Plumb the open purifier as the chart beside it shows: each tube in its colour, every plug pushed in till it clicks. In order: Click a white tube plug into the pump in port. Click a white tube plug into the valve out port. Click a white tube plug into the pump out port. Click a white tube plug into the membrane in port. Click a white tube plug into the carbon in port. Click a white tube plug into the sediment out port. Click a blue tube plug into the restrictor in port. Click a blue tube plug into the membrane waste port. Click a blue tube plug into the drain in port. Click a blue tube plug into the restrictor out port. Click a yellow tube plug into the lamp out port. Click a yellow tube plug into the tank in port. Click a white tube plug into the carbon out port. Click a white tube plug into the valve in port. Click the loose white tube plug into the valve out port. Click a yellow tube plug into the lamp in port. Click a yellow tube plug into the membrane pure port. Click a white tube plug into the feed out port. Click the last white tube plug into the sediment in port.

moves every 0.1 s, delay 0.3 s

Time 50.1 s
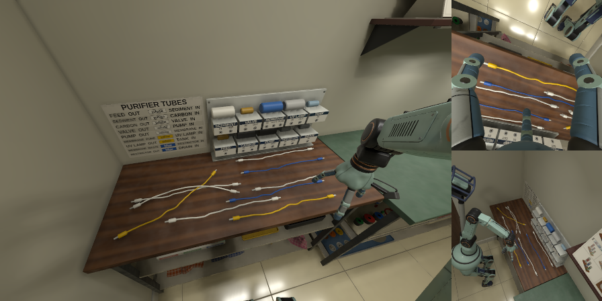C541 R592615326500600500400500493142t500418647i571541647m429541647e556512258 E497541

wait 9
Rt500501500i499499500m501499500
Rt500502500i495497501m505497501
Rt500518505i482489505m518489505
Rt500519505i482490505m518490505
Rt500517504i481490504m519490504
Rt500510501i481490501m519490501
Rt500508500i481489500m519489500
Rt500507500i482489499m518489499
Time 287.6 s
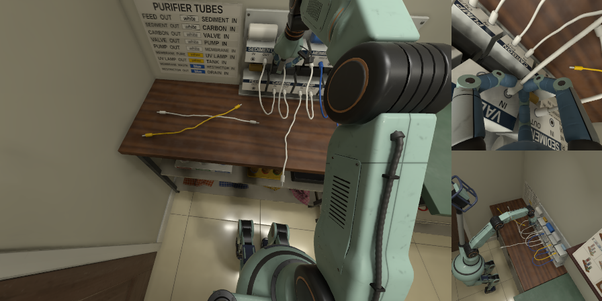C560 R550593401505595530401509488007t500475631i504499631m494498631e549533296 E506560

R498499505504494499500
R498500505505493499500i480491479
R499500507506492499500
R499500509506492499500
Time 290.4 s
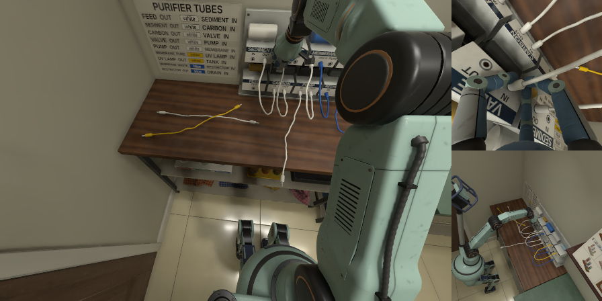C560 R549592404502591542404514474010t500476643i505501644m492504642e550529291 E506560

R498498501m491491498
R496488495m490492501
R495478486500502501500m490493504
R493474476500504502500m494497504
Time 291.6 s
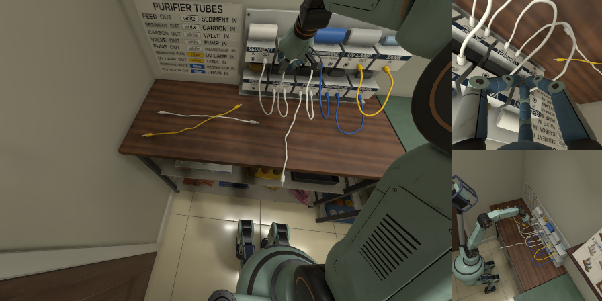C560 R546580379500592538400499503006t500481640i505503645m492501643e550512270 E506560

R502504466495530511500
R502504467495530511500
R503505467495531510500
R503505467496530509500
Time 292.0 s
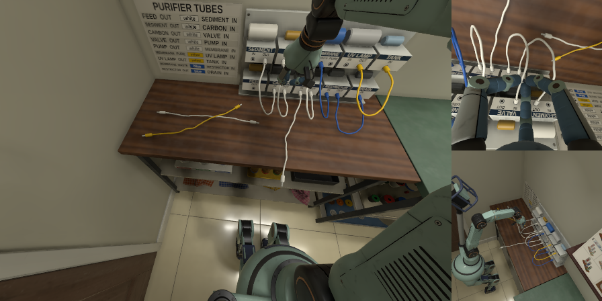C560 R547581363499595533413483547006t500481640i506503645m493501645e550507259 E506560

R503505467496530509500
R504507469495531508500
R505510473495531508500
R505513476494531507500
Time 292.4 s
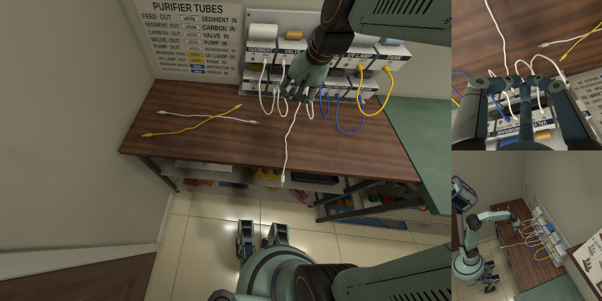C560 R548583349499596527446476581006t500481640i506503645m493502645e551504248 E506560

R504514478494531507500
R504516480494531506500
R505517482494531506500
R505518482493531505500
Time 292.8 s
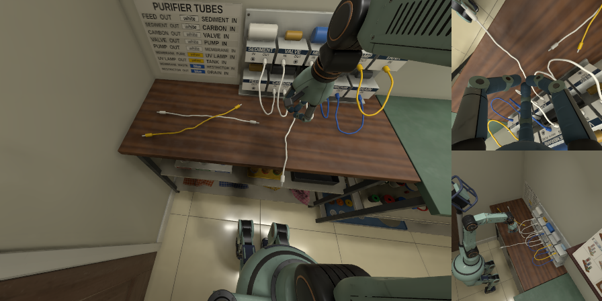C560 R550588337499598521491479597006t500481640i506503645m493502645e551502241 E506560

R505519482493531504500
R505518482493531503500
R504518481493532503500
R504518481493532503500
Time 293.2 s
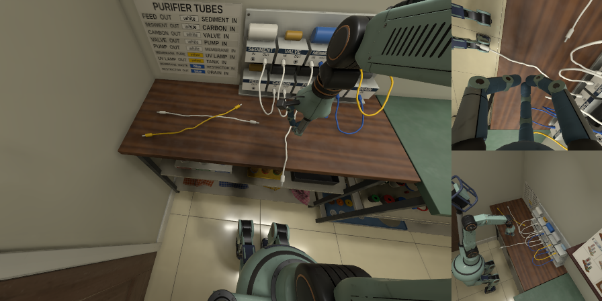C560 R552596328498599512538490592006t500481640i506503645m493502645e551502240 E506560

R504518481493531502500
R504519480492532501500
R503519480492532500500
R502519481492531499500
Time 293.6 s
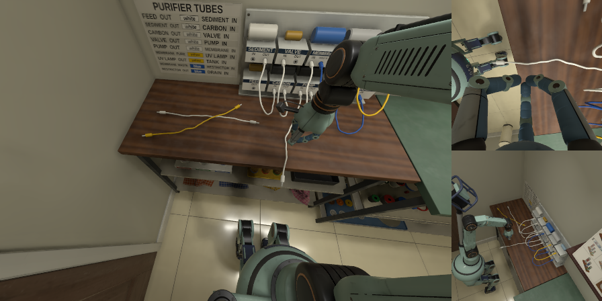C560 R554603320498600503576500565006t500481640i506503645m493502645e551502241 E506560

R502521480491530499500
R501526481489530499500
R500531482487529498500
R500535485485524497500
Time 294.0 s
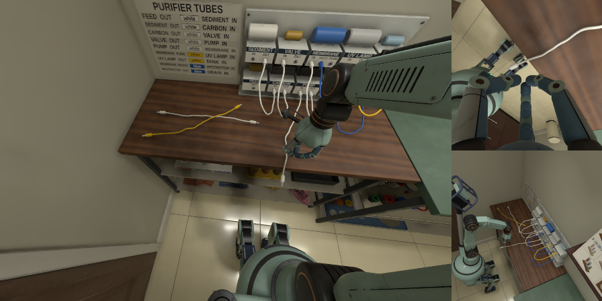C560 R555612311497600492597505523006t500481640i506503645m493502645e551503243 E506560

R500536488485520497500
R500522494491511498500
R500507497
hold
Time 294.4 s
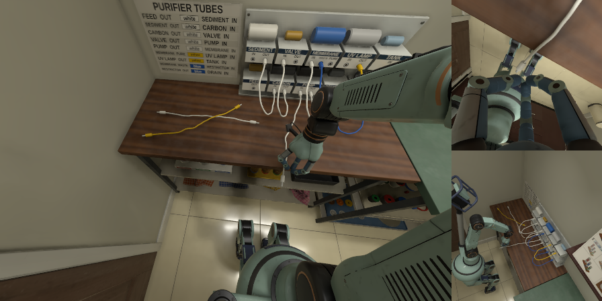C560 R555626303493596474598502482006t500481640i506503645m493502645e552506254 E506560

hold
R500500501500500500500t500495504
Rt500483507
Rt500483506
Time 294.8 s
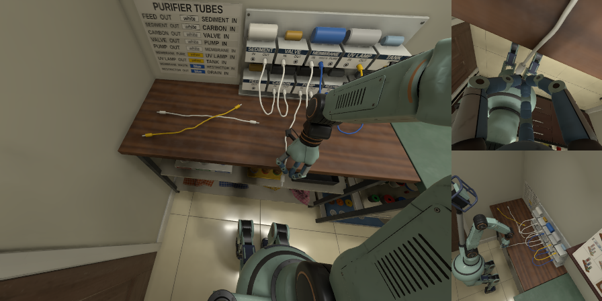C560 R555629302493595469597500476006t500481640i506503645m493502645e553508261 E506560

Rt500488503
Rt500495501
Rt500498500
hold
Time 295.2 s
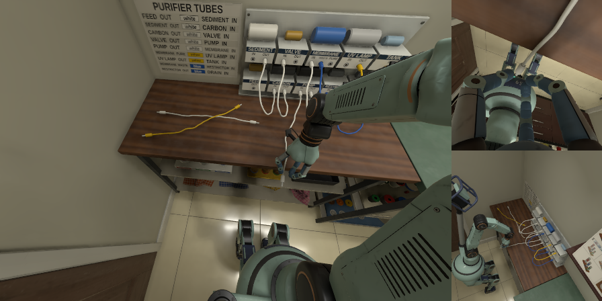C560 R555629302493595469597499476016t500466646i506503645m493502645e553508261 E506560

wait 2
R499512498504500499500t500498494i497499487m503500488
R498523496507499499500
R499522497506499499500t500499495
R500517499504499499500t500504494
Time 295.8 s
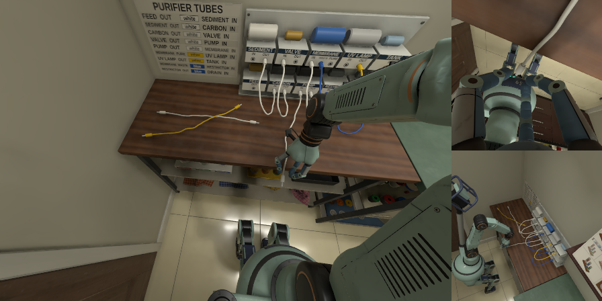C560 R555630302493595470597500476018t500463646i506503645m494501644e553508261 E506560

R500514500
R500511500501500500500t500503496
R500507499501500500500t500502497
R500504500t500503497m502501499
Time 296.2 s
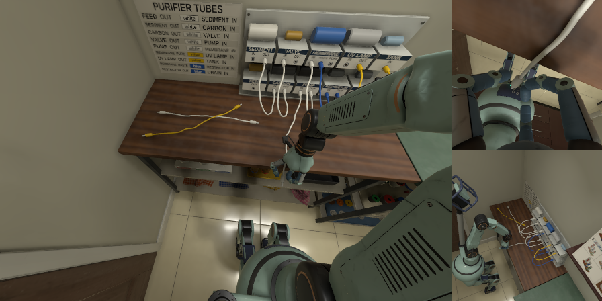C560 R555639301495597477597500477017t500464638i507502635m494501634e553509262 E506560

Rt500504497i497500498
Rt500504499
R500500500i498499498
Rt500502500
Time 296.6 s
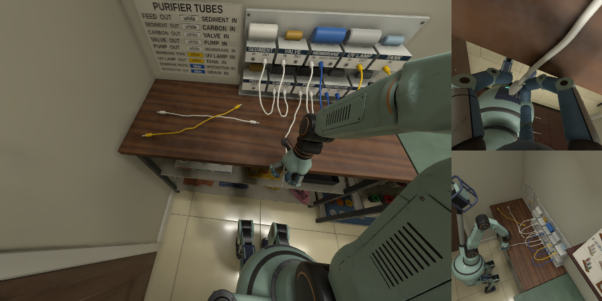C560 R555642301495597478597500477015t500468634i507503635m494501634e553510265 E506560

hold
hold
Rt500497501i498500498m501501499
Rt500501500i491496493m508497494
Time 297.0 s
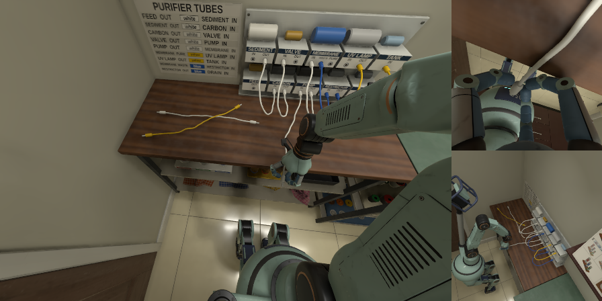C560 R555642301495597478597500477012t500471633i507502634m494501634e553510265 E506560

Rt500500499i497499498m502501499
Rt500501499i497500499m502501500
hold
hold
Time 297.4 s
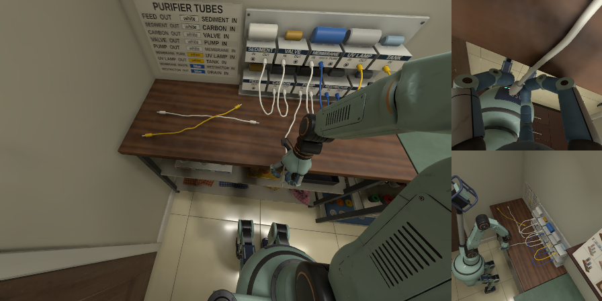C560 R555642301495597478597500477012t500471633i506502633m495500632e553510265 E506560

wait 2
Rt500499501i494498495m506499496
Rt500506498i485493487m514494488
Rt500513494i478489479m521490480
Rt500515492i477489476m522490477
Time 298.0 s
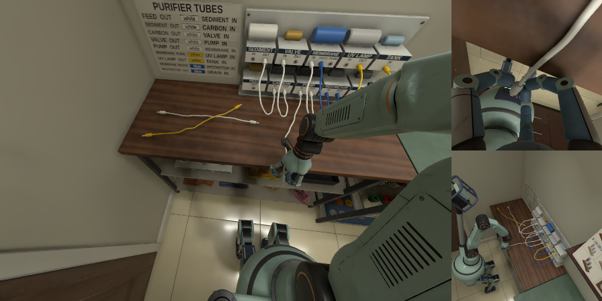C560 R555642301495597478597500477012t500471632i507503634m494501633e553510265 E506560

Ri478491478m523492478
Rt500512494m523492479
hold
hold
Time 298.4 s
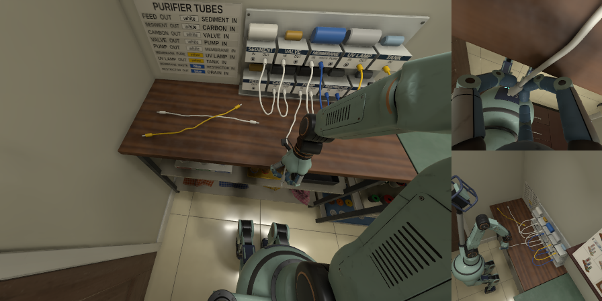C560 R555642301495597478597500477008t500475631i505499631m495498631e553510265 E506560

R502488503
R504476505500498500500
R508472507500493500500
R513472510499488500500
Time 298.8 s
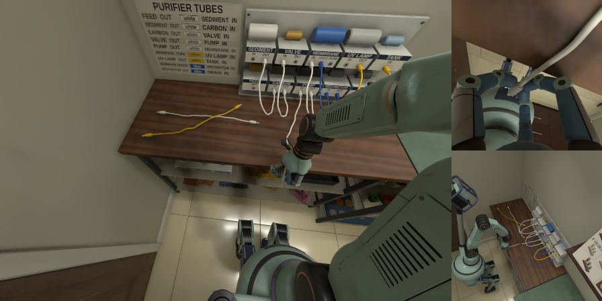C560 R555642301495597478597500477008t500475632i505498631m495498631e553510265 E506560

R517473513499484500500
R520472514499481500500
R523470515499478500500
R525468517499475500500
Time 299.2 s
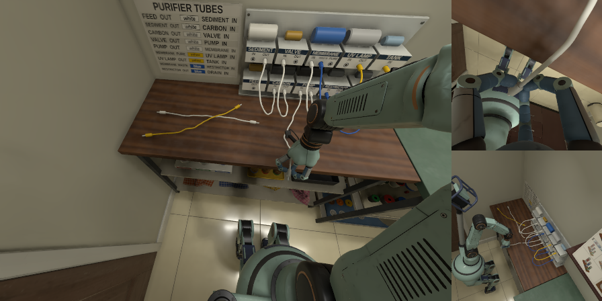C560 R559631304497597477599500487008t500475632i505498631m495498631e553507259 E506560

R527470519499472499500
R529472521499469499500
R529476522499468499500
R528479521499468499500
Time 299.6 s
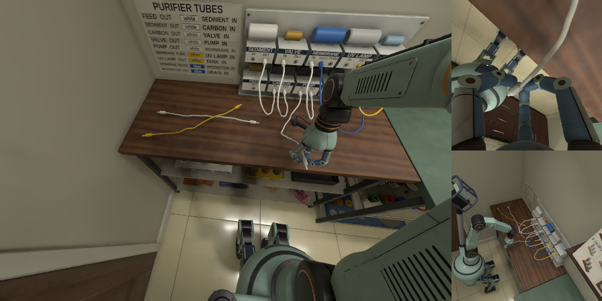C560 R568618311504597477598501519008t500475632i505498631m495498631e554506256 E506560

R527482520499468499500
R526484520499468499500
R527484521499467498500
R526483520500467498500
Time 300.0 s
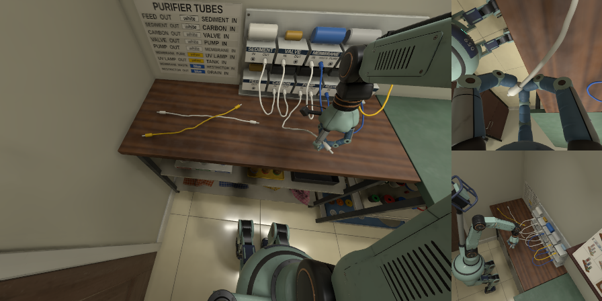C560 R581607320515597480578501562008t500475632i505498631m495498631e555507257 E506560

R525483519500467499500
R522484518500468499500
R516486520500468499500
R508487521500468499500
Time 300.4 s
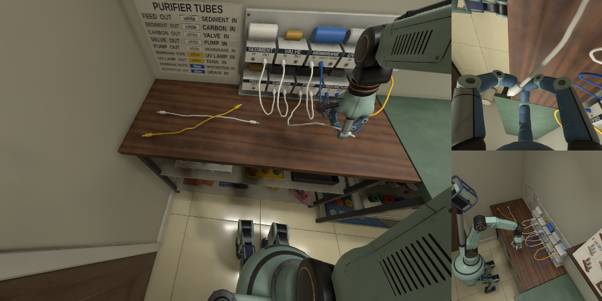C560 R593599330524596489540501592008t500475632i505498631m495498631e556507258 E506560

R496489524501467498500
R485491525501467498500
R474492526501468499500
R469494527501468500500
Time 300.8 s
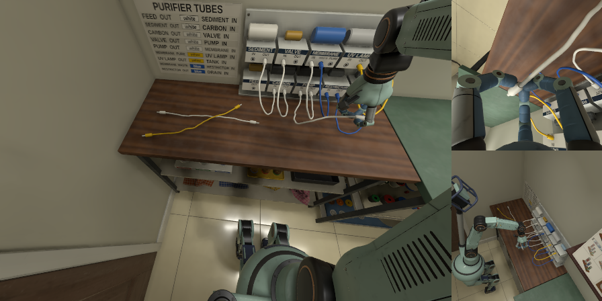C560 R600593339527596501493501600008t500475632i505498631m495498631e557508259 E506560

R466495528501467499500
R467495527501468499500
R466495527501468500500
R466496527501468500500
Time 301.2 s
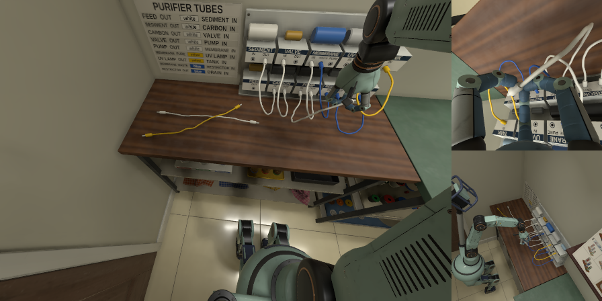C560 R590590350525596515447500584008t500475632i505498631m495498631e555507259 E506560

R467496528501467500500
R470497529501468500500
R474502534501469501500
R481508539501473501500
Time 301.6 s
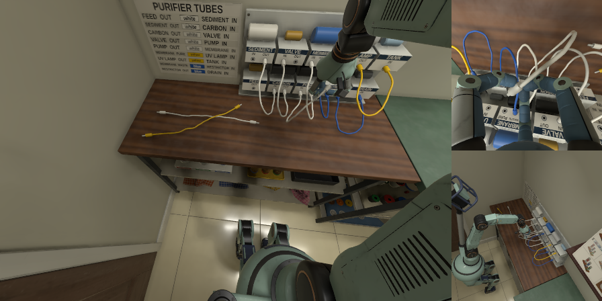C560 R575587362516595526414501550008t500475632i505498631m495498631e554508262 E506560

R490514542501479501500
R497517541501485501500
R502514538501491500500
R503509531501496500500
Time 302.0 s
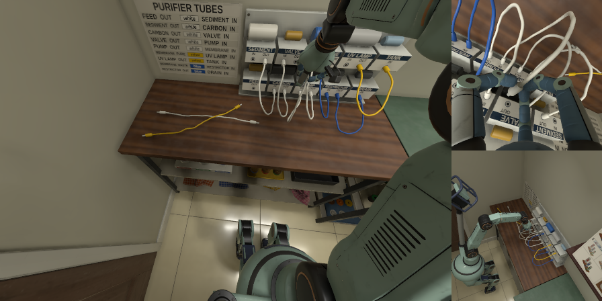C560 R563588377503595532400501507008t500475632i505498631m495498631e554514272 E506560

R502504518
hold
hold
hold
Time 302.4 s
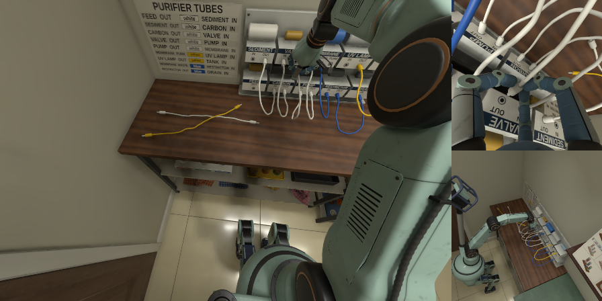C560 R562593393498595532400500492008t500475632i505498631m495498631e556525287 E506560

hold
hold
hold
hold
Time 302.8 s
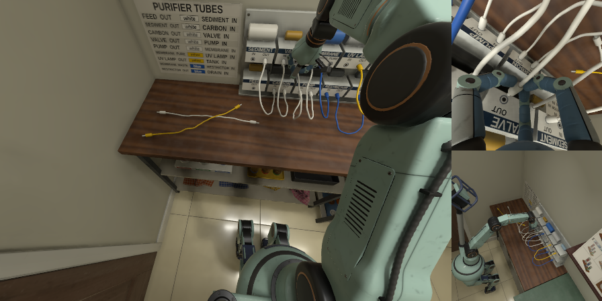C560 R562594394498595533400500492008t500475632i505498631m495498631e556526288 E506560

hold
hold
hold
hold
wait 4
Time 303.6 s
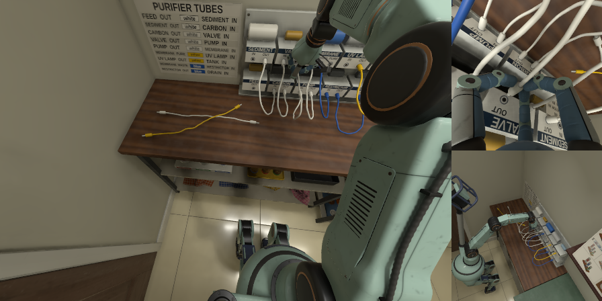C560 R562594394498595533400500492008t500475632i505498631m495498631e556526288 E506560

hold
hold
hold
hold
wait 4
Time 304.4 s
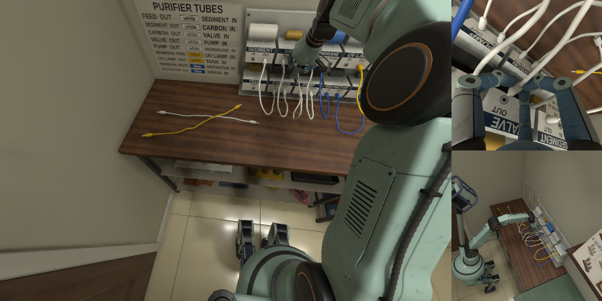C560 R562594394498595533400500492008t500475632i505498631m495498631e556526288 E506560

hold
hold
hold
hold
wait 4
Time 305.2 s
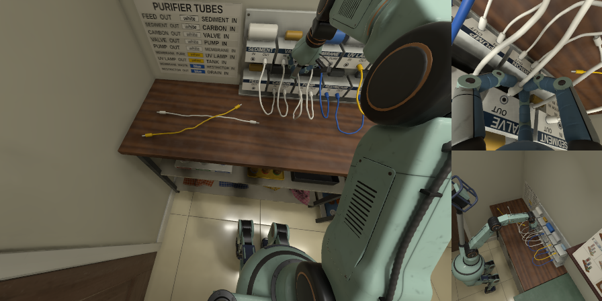C560 R562594394498595533400500492008t500475632i505498631m495498631e556526288 E506560

hold
hold
hold
hold
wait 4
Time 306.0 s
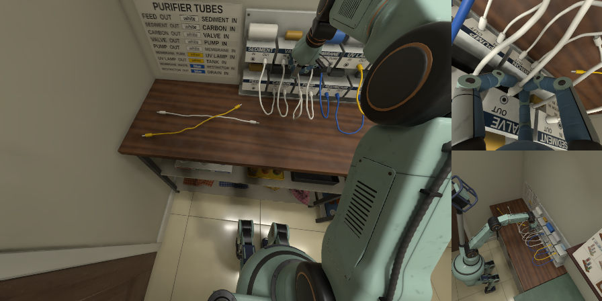C560 R562594394498595533400500492008t500475632i505498631m495498631e556526288 E506560

hold
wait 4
R501498502
R501496503
R502496504501500500500
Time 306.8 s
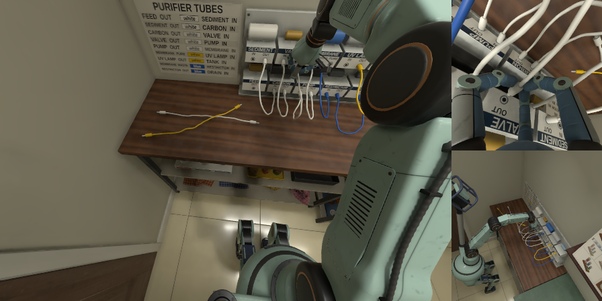C560 R562594394498595533400500492008t500475632i505498631m495498631e556526288 E506560

R502496504
R501497504
R499500505
R498501506
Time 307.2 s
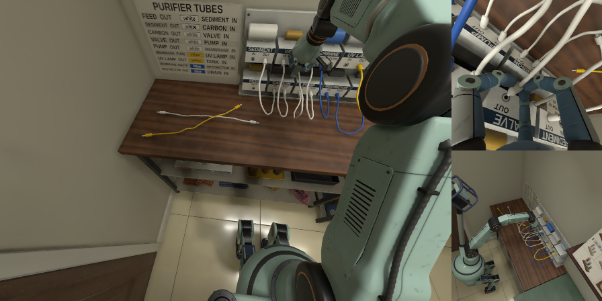C560 R563593395498594533400500492008t500475632i505498631m495498631e556526288 E506560

R499502505
R500502505
R500501506
R500500505
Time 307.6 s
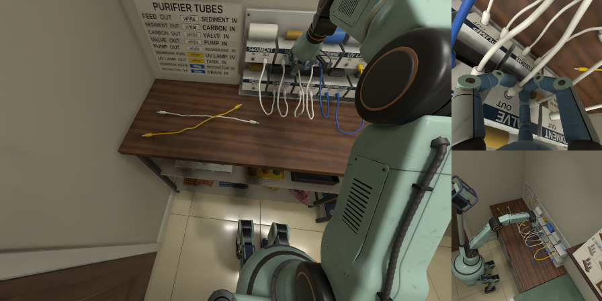C560 R563592397498594533400500492008t500475632i505498631m495498631e556528290 E506560

hold
R500500502
hold
hold
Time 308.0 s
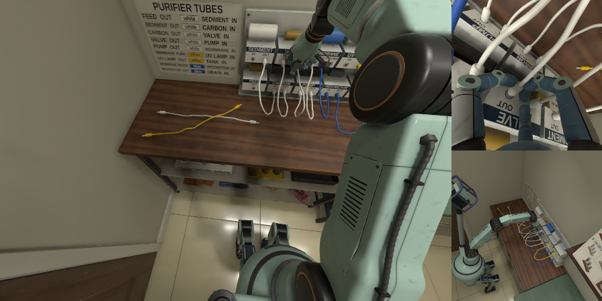C560 R563593399498594533400500492008t500475632i505498631m495498631e556530292 E506560

hold
R499500503501499500500
R498501503502497500500
R497501503502496499500
R496501503502496499500
R496500504504496499500
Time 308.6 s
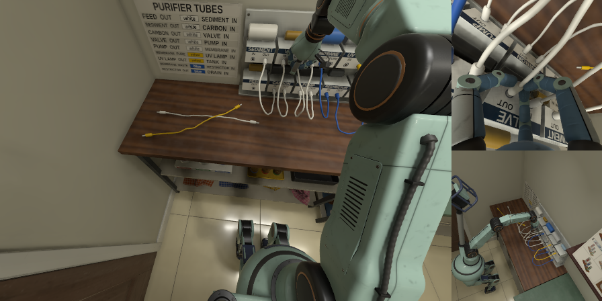C560 R562592400497594534400500491008t500475632i505498631m495498631e556530292 E506560

R497500505505495499500
R498500506507492499500
R498501507509490498500
R498500508507492498500
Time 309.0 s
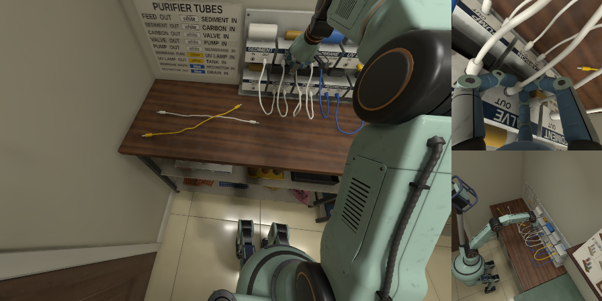C560 R561593401497592539401502486008t500475631i504498631m494498631e556528291 E506560

R497500509
R497500512
R497501511
R497500510
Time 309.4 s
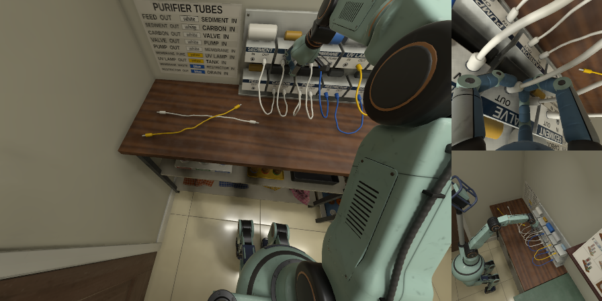C560 R562593402494588547403506477008t500475631i505498631m495498631e556525288 E506560

hold
R496500509
R496500506
R496501504
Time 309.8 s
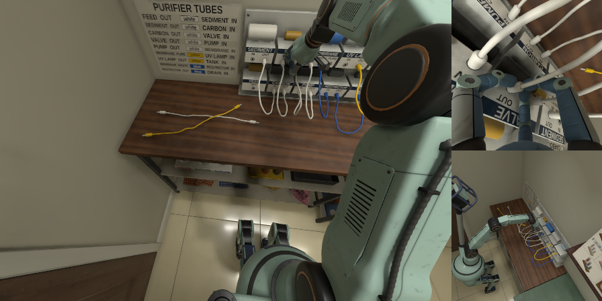C560 R562593404494588547403506477008t500475631i505498631m495498631e556526289 E506560

R496501504
Rt500512494
hold
hold
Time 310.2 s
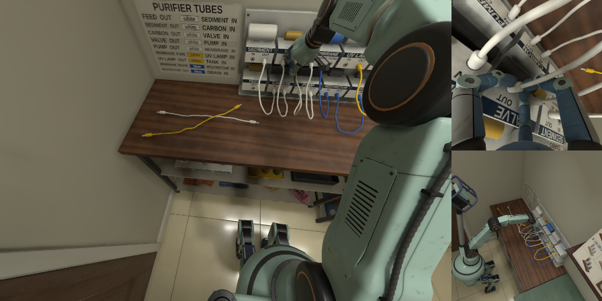C560 R562593403494588547403506477008t500475631i505498631m495498631e556526288 E506560

Rt500499507i490499500m510499500
Rt500500509
Rt500503509i491499500m509499500
Rt500506505i493500501m509501500
Rt500506501i493501501m512503499
Rt500504497i493501502m513506499
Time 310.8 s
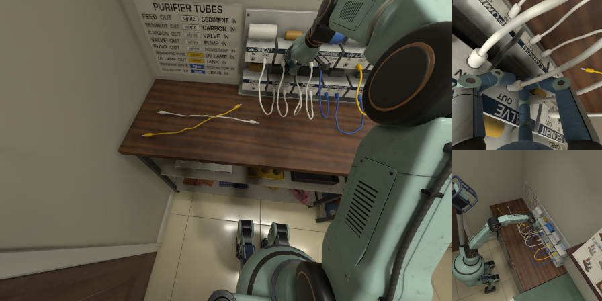C560 R561592403494588547403506477011t500471638i506499636m495498635e556526288 E506560

Rt500496498i495501502m514506499
Ri495501501m504502502
Rm498499504
Rm493498504
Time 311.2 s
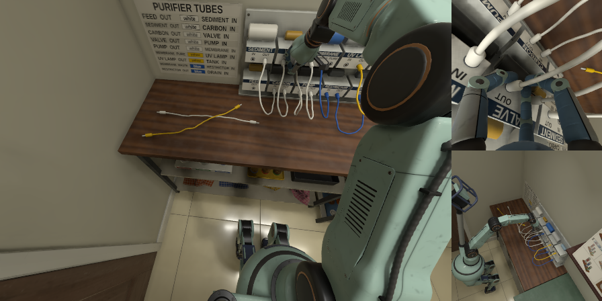C560 R561593403494588547403506476008t500475642i509501643m498501641e556526288 E506560

Rm492497503
Rm494498500
R499497500m497499498
R498488494t500499499m497500498
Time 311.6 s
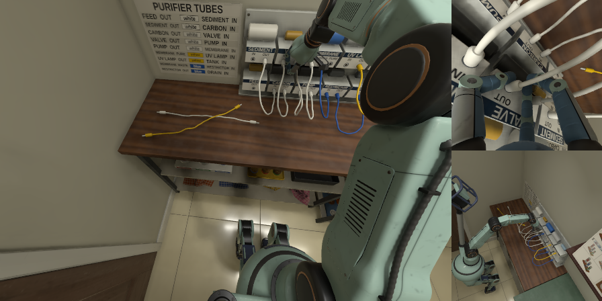C560 R561593403494588547403506476012t500472640i509503646m496502646e556526288 E506560

R496478487t500499498m500501497
R493477484500502500500t500501497m504502498
R494486489t500502498m505501500
Rt500499499
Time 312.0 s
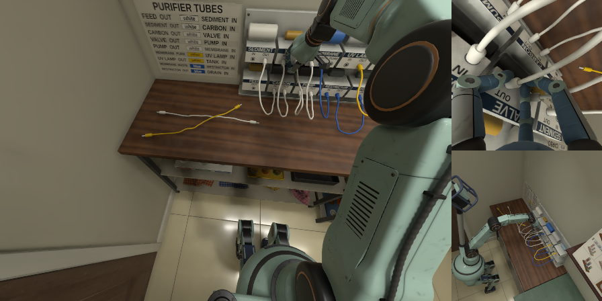C560 R560590401494588547403506476017t500466642i506502645m491501644e556525287 E506560

hold
hold
R492493493500503500500
R480484484499508501500
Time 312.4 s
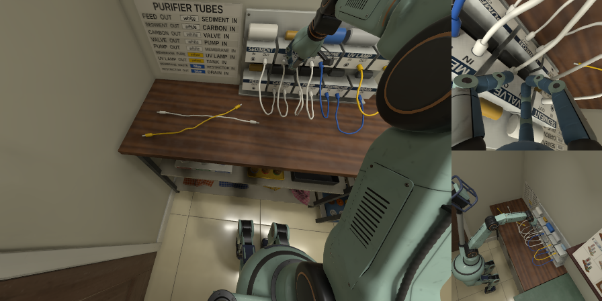C560 R559585398494588547403506478015t500468639i506503645m493502645e555521282 E506560

R469483484498513501500
R462491492498517502500
R456498499497520502500
R453499501496522502500
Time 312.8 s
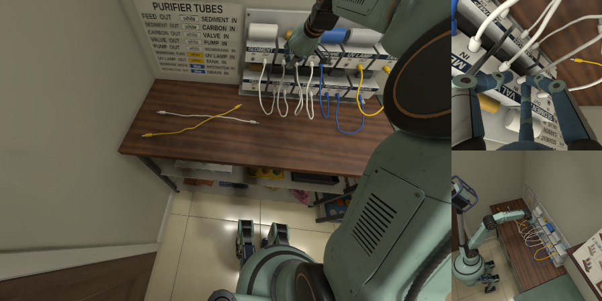C560 R554581394497588547401505486015t500468638i507503645m494502645e553518279 E506560

R450499502497524503500
R447499502497525503500
R447505501496526503500
R448515501496527503500
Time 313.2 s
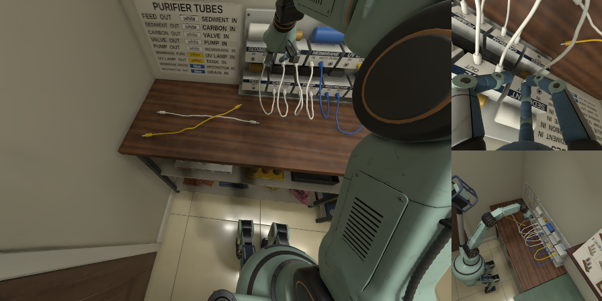C560 R534579392508591542401502516015t500468638i507503645m494502645e545519280 E506560

R458530502497523502500
R470545503498519502500
R481553503498515502500
R484556502498514502500
